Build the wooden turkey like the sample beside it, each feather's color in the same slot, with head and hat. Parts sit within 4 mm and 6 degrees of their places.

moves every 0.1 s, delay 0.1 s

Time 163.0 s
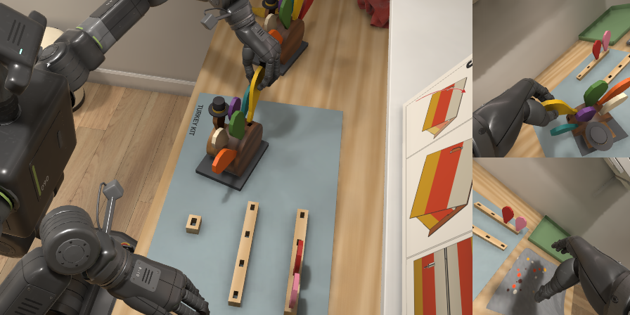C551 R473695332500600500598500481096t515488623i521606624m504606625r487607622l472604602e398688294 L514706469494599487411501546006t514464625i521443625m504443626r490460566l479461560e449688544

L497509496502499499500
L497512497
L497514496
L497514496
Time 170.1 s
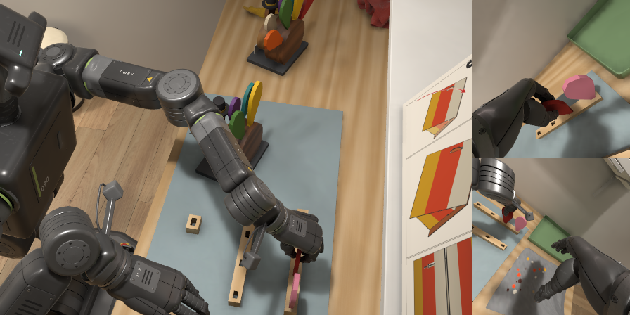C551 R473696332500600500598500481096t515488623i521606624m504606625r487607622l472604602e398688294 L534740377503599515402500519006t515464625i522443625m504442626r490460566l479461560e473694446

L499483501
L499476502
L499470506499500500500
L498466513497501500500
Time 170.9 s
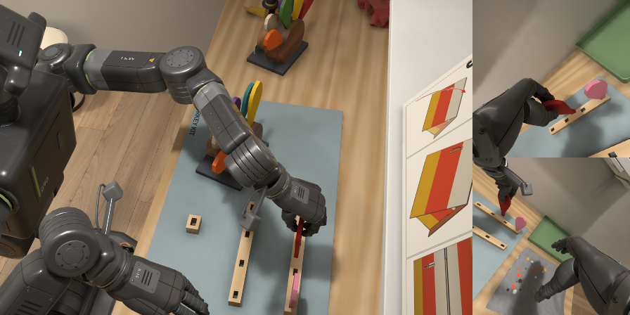C551 R473696332500600500598500481096t515488623i521606624m504606625r487607622l472604602e398688294 L534722385502600508402501522006t515464625i521443626m504442626r490460566l479461560e476686460

L497485558487504504500e505506574
L497488558487504504500
L497490559487504504500
L497493559487504504500
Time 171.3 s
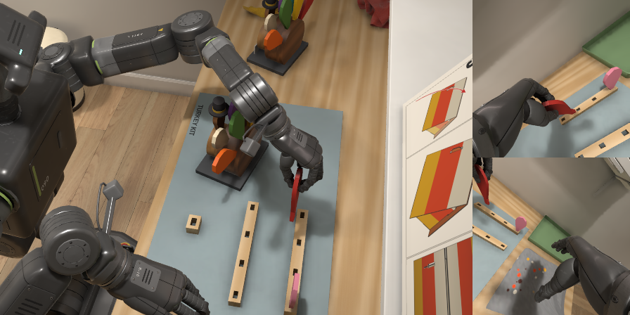C551 R473695332500600500598500481096t515488623i521606624m504606625r487607622l472604602e398688294 L533715408498599490404501527006t515464625i521443626m504442626r490460566l479461560e478687490

L498495560488504504500
L498497560488504505500e481517555
L498498560488505505500e477516552
L497498560487505504500
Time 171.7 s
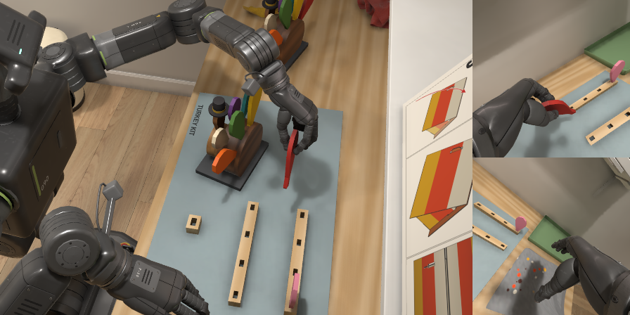C551 R473696332500600500598500481096t515488623i521606624m504606625r487607622l472604602e397688294 L532713434491595471405501533006t515464625i521443626m504442626r490460566l479461560e470695520

L497500559488504504500
L497501559488504505500
L497503559488504505500
L496504559488504505500
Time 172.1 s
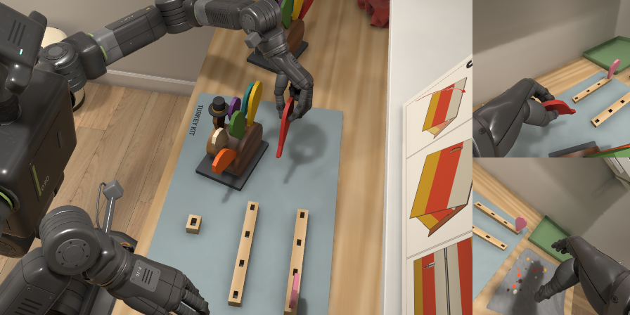C551 R473695332500600500598500481096t515488623i521606624m504606625r487607622l472604602e398688294 L531713454484589457407501537006t515464625i521443626m504442626r490460566l479461560e462701533

L495505558488504506500e476511523
L495506558488504506500e479508519
L494508554489504505500e482507515
L493511548490504505500e486508511
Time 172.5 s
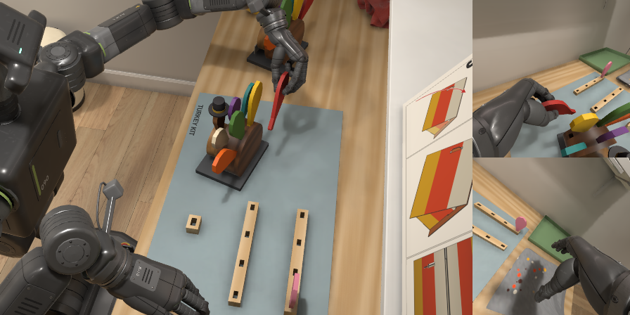C551 R473695332500600500598500481096t515488623i521606624m504606625r487607622l472604602e398688294 L529715477475579444409501542006t515464625i521443626m504442626r490460566l479461560e452706543

L492512535493503504500
L491513520496502502500
L491510505
L493508496
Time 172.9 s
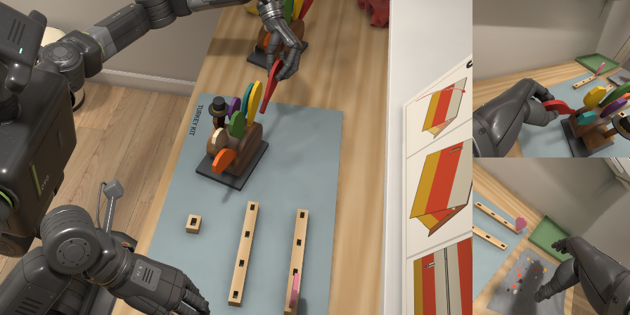C551 R474695333500600500598500481096t515488623i521606624m504606625r487607622l472604602e398688294 L526720492469571437411502546006t515464625i521443626m504442626r490460566l479461560e447709547

L495505493
L497502495
hold
hold
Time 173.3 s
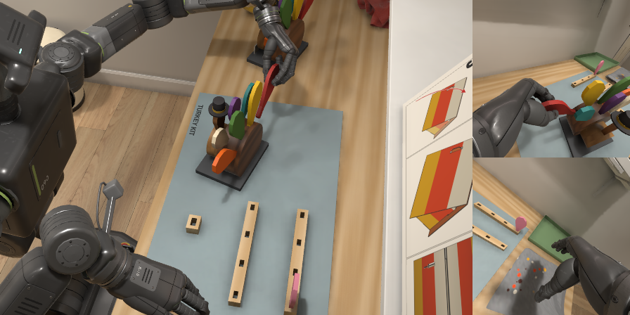C551 R473695332500600500598500481096t515488623i521606624m504606625r487607622l472604602e398688294 L524723491469571437411502546006t515464625i521443626m504442626r490460566l479461560e445710548

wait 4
L499499498
hold
hold
hold
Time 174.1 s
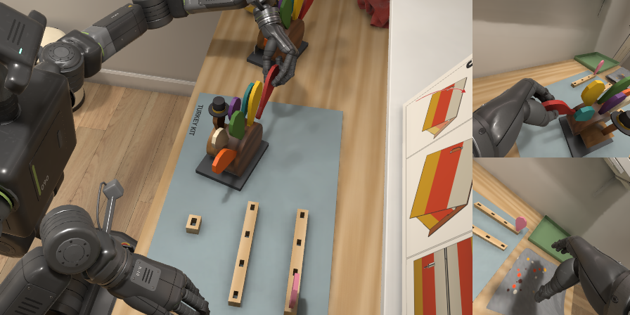C551 R473695333500600500598500481096t515488623i521606624m504606625r487607622l472604602e398688294 L524723490469571437411502546006t515464625i521443626m504442626r490460566l479461560e445710548

L500500497501498505500
L500502495501497508500
L499503493501498507500
L496504493
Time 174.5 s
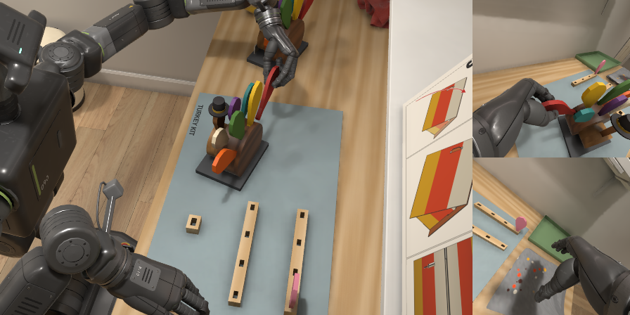C551 R473695333500600500598500481096t515488623i521606624m504606625r487607622l472604602e398688294 L525723489466570437410496544006t515464625i521443626m504442626r490460566l479461560e446710548

L494506490
L492508488
L493508488
L494507491
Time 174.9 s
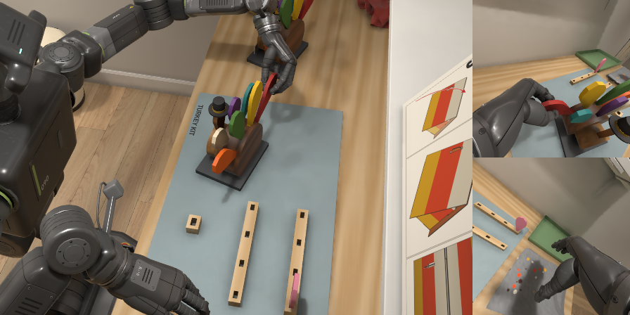C551 R473695333500600500598500481096t515488623i521606624m504606625r487607622l472604602e398688294 L523726485465569437410494543006t515464625i521443626m504442626r490460566l479461560e446711548

L496503495
hold
L499499499
hold
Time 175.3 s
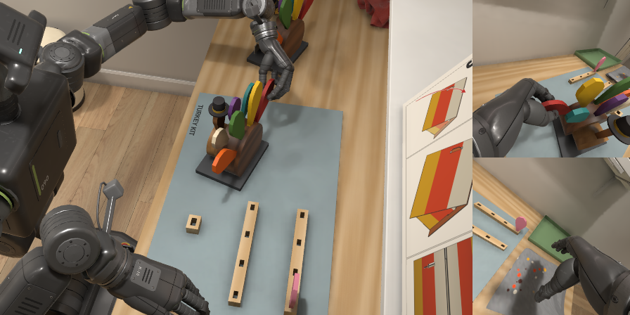C551 R473695333500600500598500481096t515488623i521606624m504606625r487607622l472604602e398688294 L522728483465569437410494543006t514464625i521443625m504442626r490460566l479461560e445711548

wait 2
Lt499500500i499500500m500501500
Lt501500500i500501500m500501500
Lt500501500i500499500m500499500
Lt500501500i500498500m500498500
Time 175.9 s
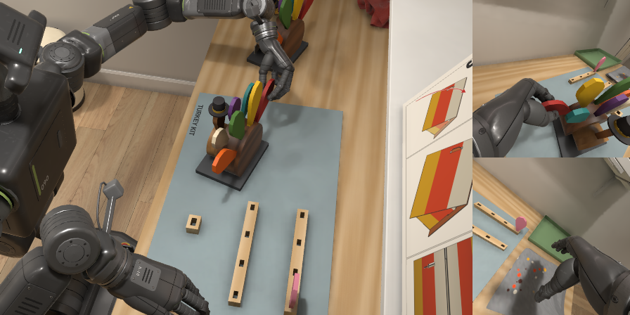C551 R473695333500600500598500481096t515488623i521606624m504606625r487607622l472604602e398688294 L522728483465569437410494544007t514465625i521443626m504442626r490460566l479461560e445711548

L499498501t500502500i500497500m500497500
L501496503t500503500i500497500m500497500
L503493507t500508500i501492500m500492500
L505489511t501509500i501491500m501491500
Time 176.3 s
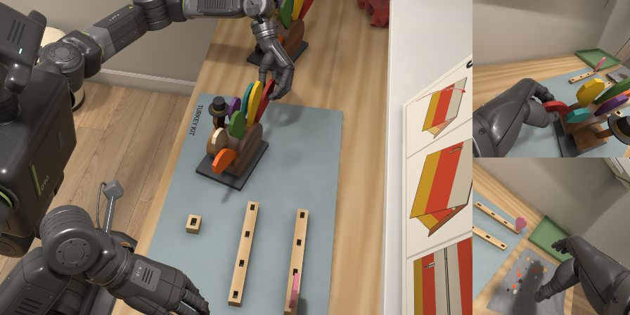C551 R473695332500600500598500481096t515488623i521606624m504606625r487607622l472604602e398688294 L522727484465569437410493543016t514469625i521438626m504437626r490460566l479461560e445711548

L506481518501500499500t501507499i502493500m502494500
L506472524504500497500
L498464525507500496500
L487460521509500495500
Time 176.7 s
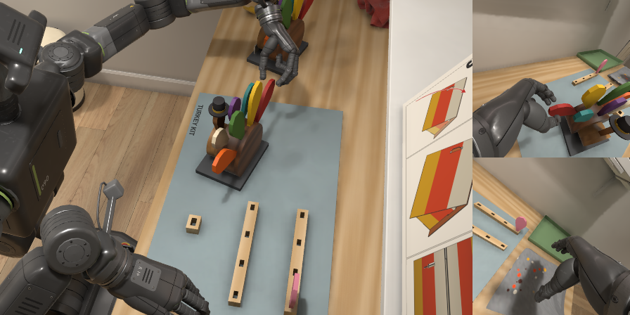C551 R474695333500600500598500481096t515488623i521606624m504606625r487607622l472604602e398688294 L524718493467573440410494543029t515476624i523431626m506431626r490460566l479461560e447708547

L472459514510500494500e485483511
L460460507511501493500e476485515
L450465502512501494500e473487516
L447469499512501494500
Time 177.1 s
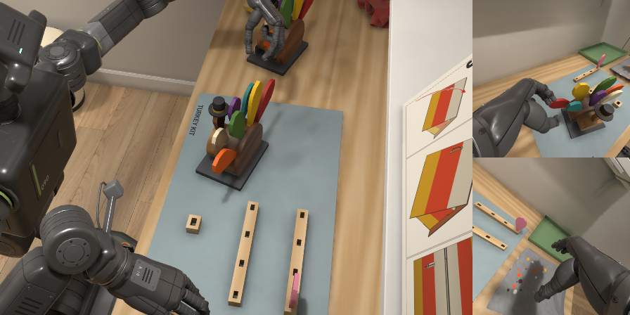C551 R473695333500600500598500481096t515488623i521606624m504606625r487607622l472604602e398688294 L513704497473582450410496543030t515476624i523431626m506431626r490460566l479461560e441703551

L445474499511501494500
L444477500511501494500
L445481504511500494500
L449484507510500495500
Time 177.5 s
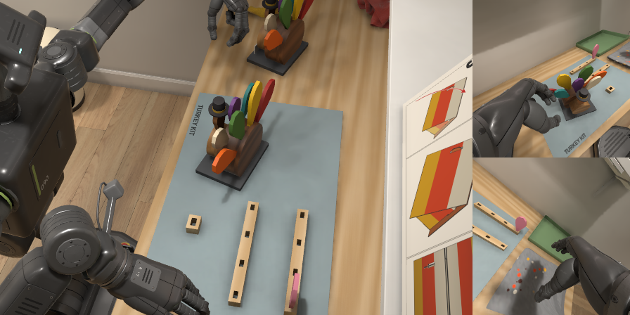C551 R473695332500600500598500481096t515488623i521606624m504606625r487607622l472604602e398688294 L489694499482592467409497542030t515476624i523431626m506431626r490460566l479461560e427700558

L460488508506501497500
L472492507503501499500
L486496504
hold
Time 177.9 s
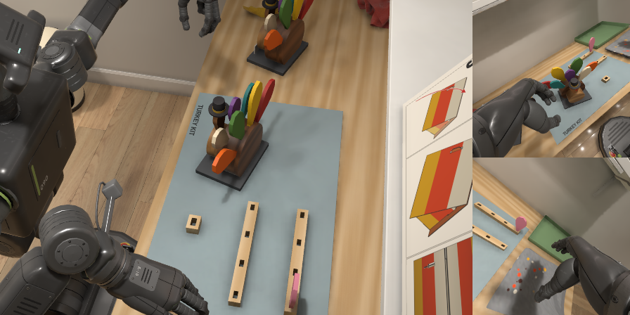C551 R473695333500600500598500481096t515488623i521606624m504606625r487607622l472604602e398688294 L477691502485595472409498542030t515476624i523431626m506431626r490460566l479461560e421700560

hold
hold
hold
hold
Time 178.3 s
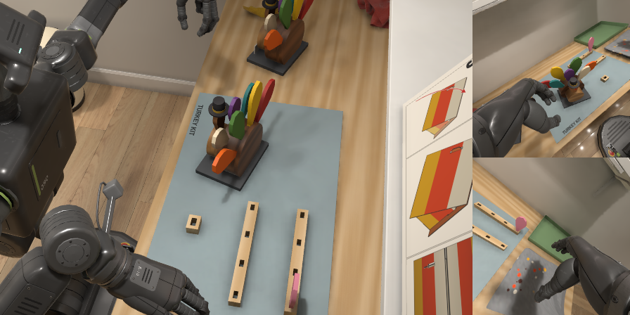C551 R473695333500600500598500481096t515488623i521606624m504606625r487607622l472604602e398688294 L477691502484595472410497543030t515476624i523431626m506431626r490460566l479461560e420700560

hold
hold
hold
hold
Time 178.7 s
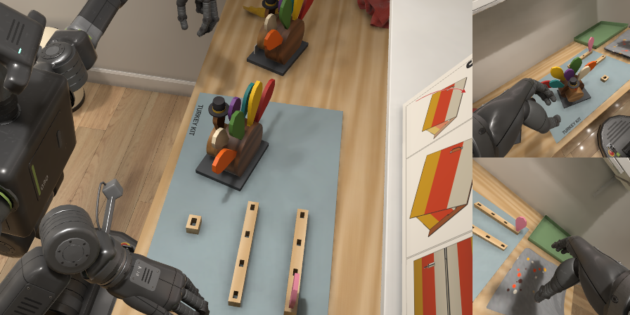C551 R473695333500600500598500481096t515488623i521606624m504606625r487607622l472604602e398688294 L477691502484595472410497543030t515476624i523431626m506431626r490460566l479461560e420700560

hold
hold
hold
hold
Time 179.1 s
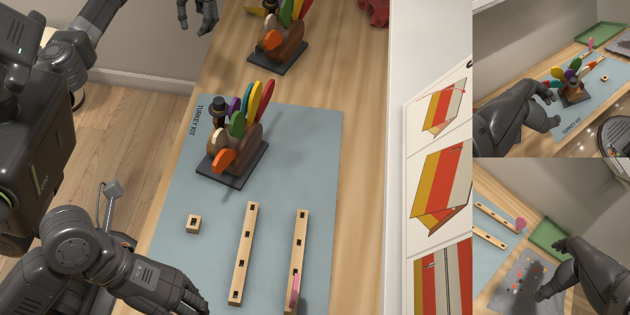C551 R473695333500600500598500481096t515488623i521606624m504606625r487607622l472604602e398688294 L477691502484595472410497543030t515476624i523431626m506431626r490460566l479461560e420700560

done
